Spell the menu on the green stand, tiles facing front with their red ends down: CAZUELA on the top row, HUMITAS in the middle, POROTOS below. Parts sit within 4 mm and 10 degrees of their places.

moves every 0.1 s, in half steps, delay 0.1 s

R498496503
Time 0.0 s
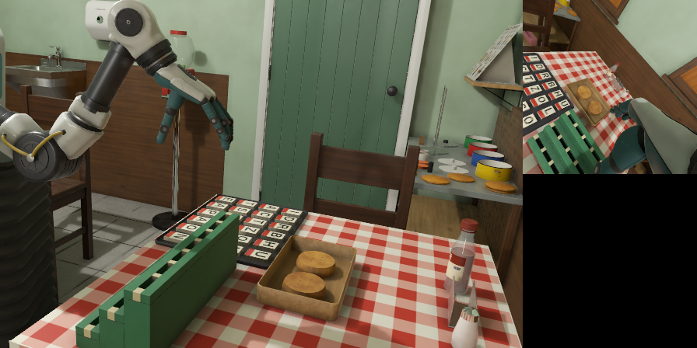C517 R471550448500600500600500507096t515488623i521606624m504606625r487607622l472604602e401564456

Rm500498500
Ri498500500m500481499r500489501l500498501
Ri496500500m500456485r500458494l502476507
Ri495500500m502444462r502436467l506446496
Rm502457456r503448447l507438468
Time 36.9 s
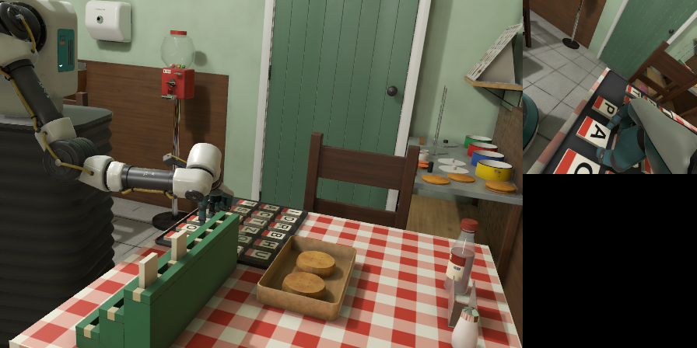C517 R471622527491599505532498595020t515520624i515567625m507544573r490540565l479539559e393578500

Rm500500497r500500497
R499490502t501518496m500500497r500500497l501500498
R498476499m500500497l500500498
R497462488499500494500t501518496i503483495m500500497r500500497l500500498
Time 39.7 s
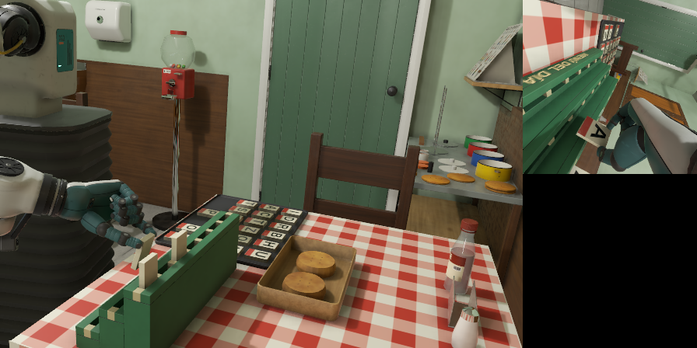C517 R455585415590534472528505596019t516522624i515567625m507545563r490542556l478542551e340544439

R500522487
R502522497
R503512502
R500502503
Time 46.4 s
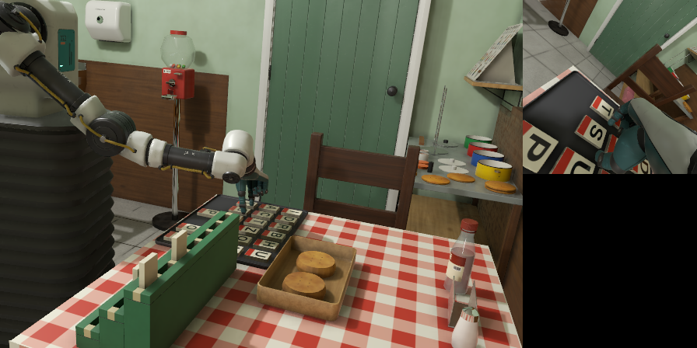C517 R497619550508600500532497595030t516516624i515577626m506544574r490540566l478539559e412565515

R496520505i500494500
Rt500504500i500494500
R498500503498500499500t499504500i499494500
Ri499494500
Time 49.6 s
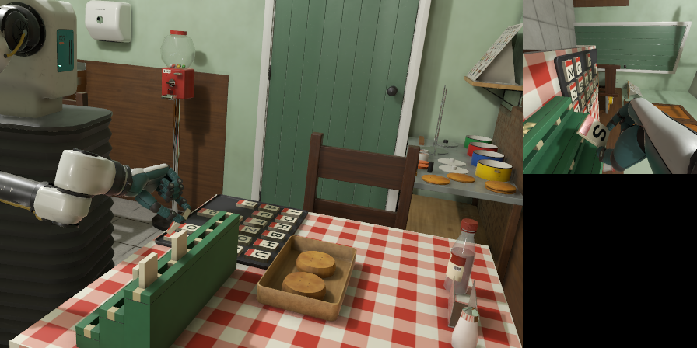C517 R462591457584555500512481598020t515521625i515567626m506545562r490542556l478541551e346561449

R458490384488510476500
R457490386488512476500
R457490388488512476500
R459490387487514475500
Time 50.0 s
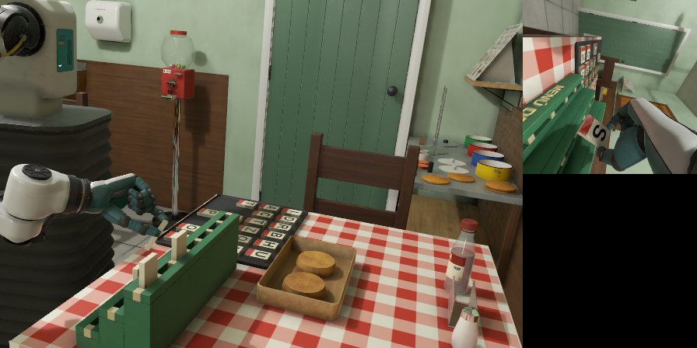C517 R455589435591541492515486598020t515521625i515567626m506545562r490542556l478541551e339551443

R459488390485516473500
R463486395485518473500
R468484404486518476500
R478488417488518480500
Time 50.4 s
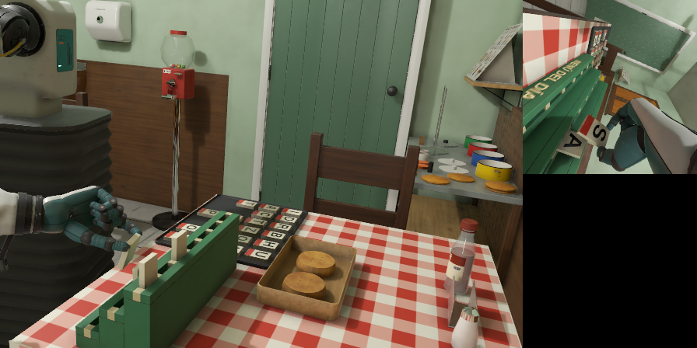C517 R448586414595523480523491597020t515521625i515567626m506545562r490542556l478541551e337547441

R489492433489516484500
R500500454493512487500
R512506471
R521516486497504498500
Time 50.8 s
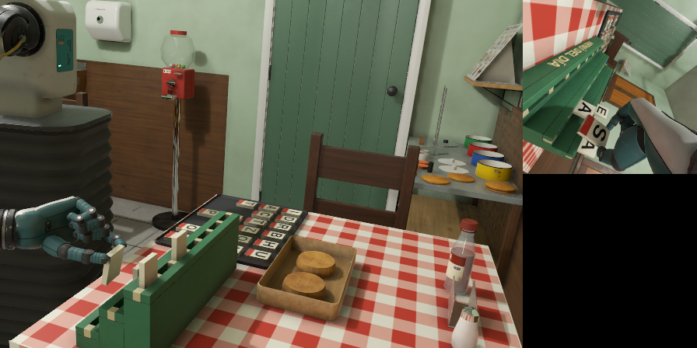C517 R447586403595513471530494595020t515521625i515567626m506545562r490542556l478541551e341553444

R529520492
R524518498
hold
hold
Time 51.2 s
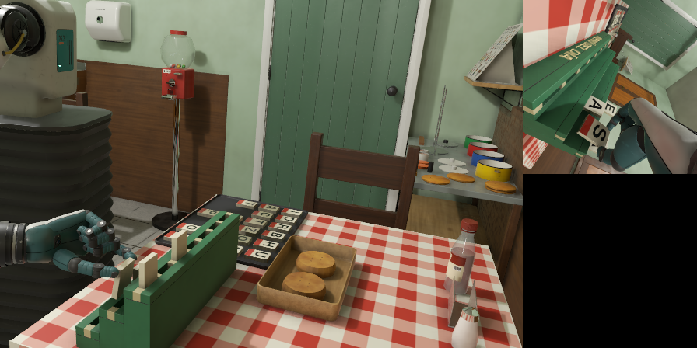C517 R452589401595513470531494595020t515521625i515567626m506545562r490542556l478541551e349558447

R498496503
hold
R499498502
R500504503502500501500
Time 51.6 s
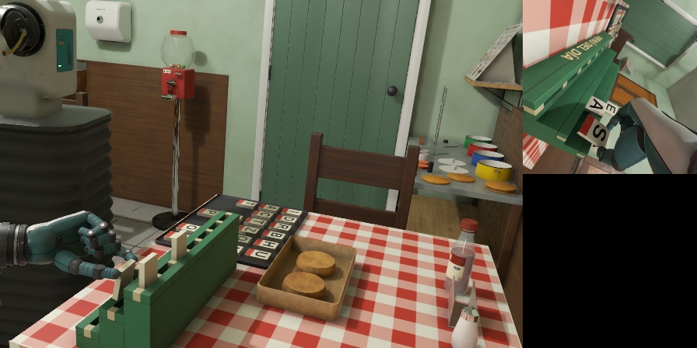C517 R452590401594513470531494595020t515521625i515567626m506545562r490542556l478541551e349559447

R500512503
R505510496502500501500t503519495r500501499
R508506493500500500500
R504504498492500494500
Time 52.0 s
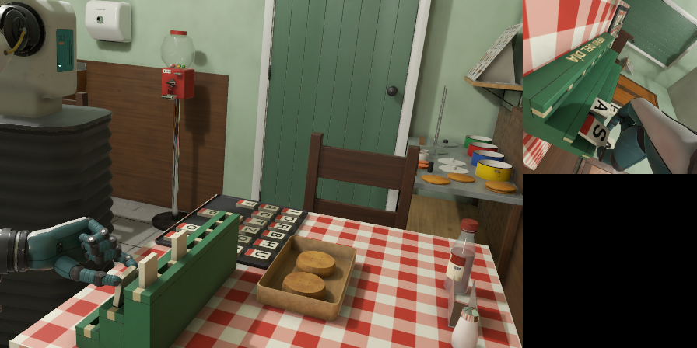C517 R453592400594514470531494595019t517522624i515567626m506545562r490543556l478541551e354560449

R494504508483498489500
R481502515485498491500
R471498518
R472498516
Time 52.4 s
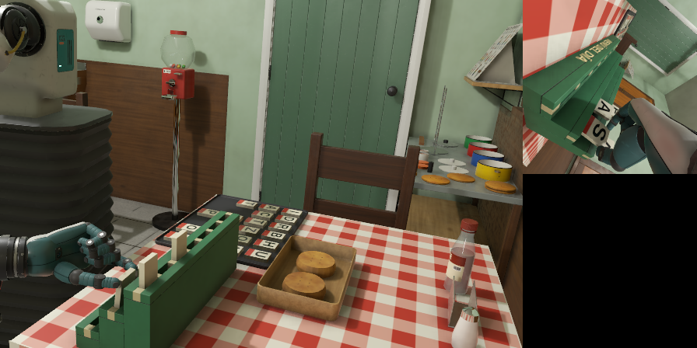C517 R450593401595507470530500595019t517522624i515567626m506545562r490543556l478541551e351561449

R481500511
R495508506t500519496
R502514504
R505510504
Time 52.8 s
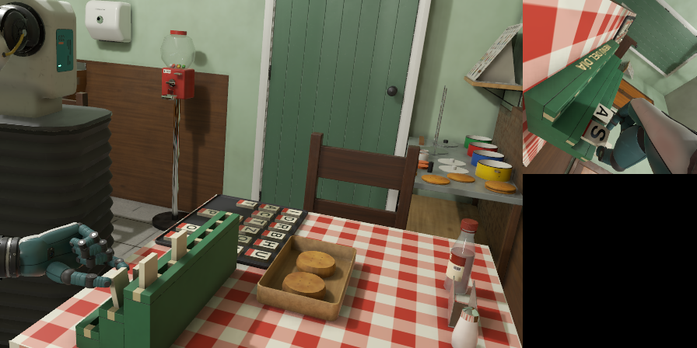C517 R448595402595506470530500595020t516521624i515567626m506545562r490543556l478541551e349562450

hold
R499498504
hold
hold
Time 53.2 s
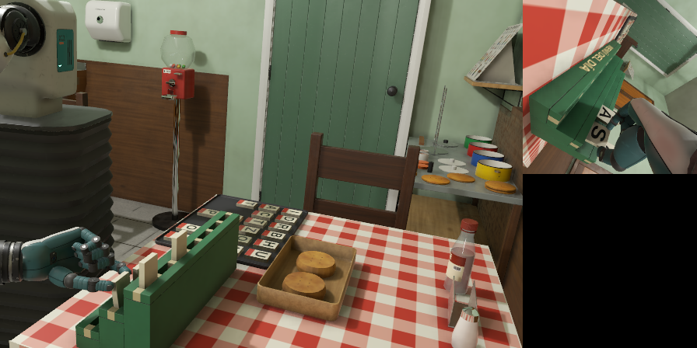C517 R449596402595507470530500595019t515521624i515567626m506545562r490543556l478541551e351562450

hold
R498496503t502514497i502487496
R496494505t501505499i501496499
R491490505t500499500i500501500
R484484508t500497500i500503500
R474474510t500495500i500505500
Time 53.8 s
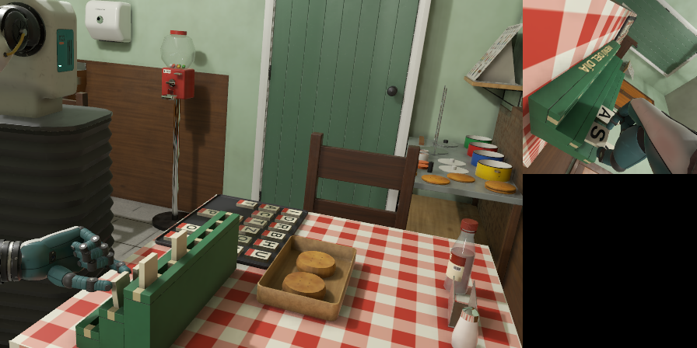C517 R448595403595507470530500595022t516520624i515568626m506545562r490543556l478541551e348561449

R468468515500500500500t500493500i500511500m500499505r500498504l500499502
R473472525502498504500t500496500i500509500m500498507r500499504l501498505
R486482535506494512500i500505500m500499508r500498507l500499504
R502494550510492520500m500500506
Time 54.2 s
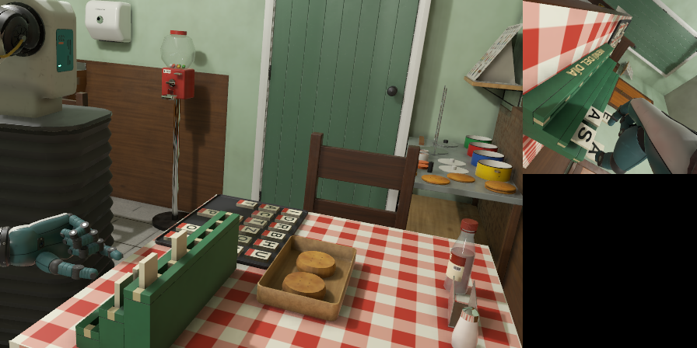C517 R443591406595511472528499596031t515515624i515578626m506543569r490541560l479540555e337553445

R514504564512490527500m500500505r500500504l500500502
R521510574514488531500r500500502
R524512580516486535500r500500502
R525514585516488538500l500500502
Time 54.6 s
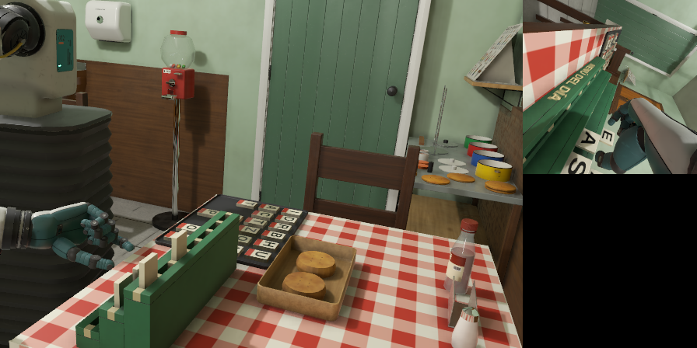C517 R446594420593531481522495598031t515515624i515578626m506543574r490541564l478540557e335549443

R524514590515488539500r500500502
R522514593515490539500
R520514594515492539500l501500501
R522514596515494539500
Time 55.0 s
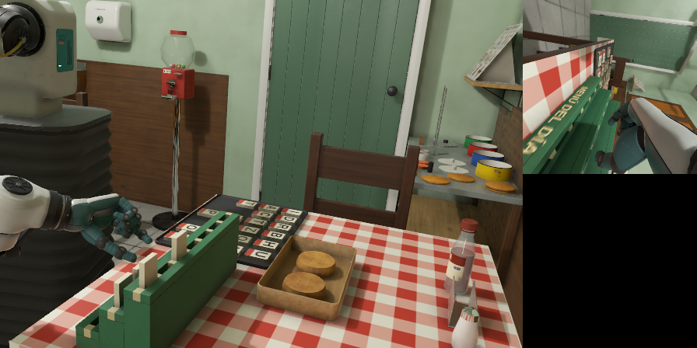C517 R450599437583556491517491598031t515515624i515578626m506543574r490541566l478540559e338551444

R524514597515496539500
R524514597512496540500l500499501
R525512601511498541500r500499500
R526512604510500543500
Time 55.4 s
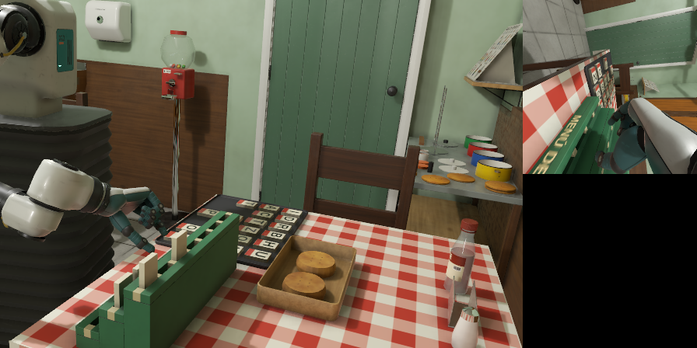C517 R454603456566575498518487598031t515515624i515578626m506543574r490541566l479539560e346560448

R527510605511500544500
R527510605510502543500
R526508604507502543500
R526508604507504543500
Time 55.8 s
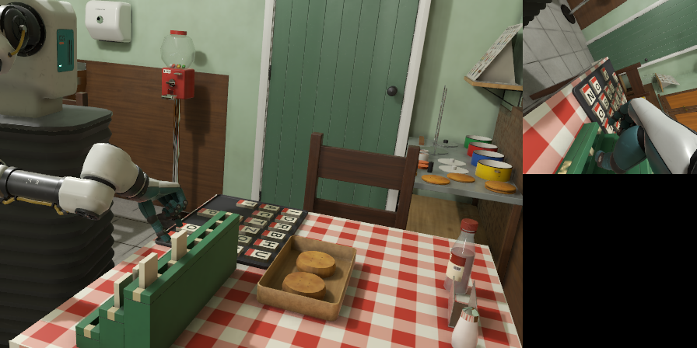C517 R459606476542591502522487597031t515515624i515578626m506543574r490540566l479539560e360570459

R527506605507504543500
R526508606505504542500
R526510604502504542500
R522514598502504540500
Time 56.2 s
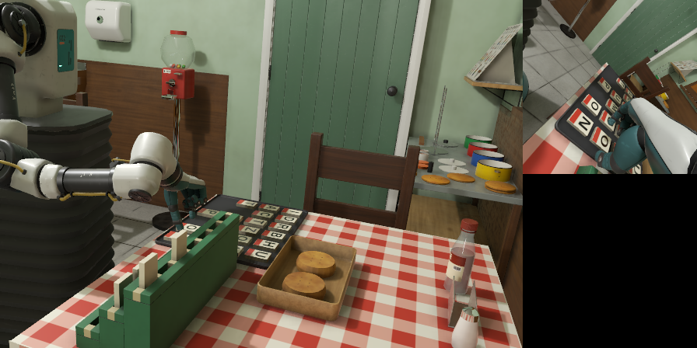C517 R463609497515599504528492596031t515515624i515578626m506543574r490540566l479539560e377577474

R521516590502504537500
R516520573502504530500
R511524554501502521500
R504532534501502511500
